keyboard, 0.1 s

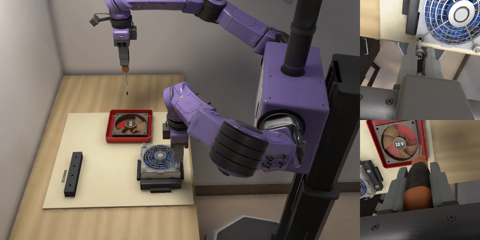R -173 683 1141, 1 100 -1, -5 1 100, 30. L 12 819 822, 0 100 0, -5 0 100, 13. Camera 948, 1 64 77, 100 -2 0

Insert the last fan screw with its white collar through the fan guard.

R> x10 L> x4
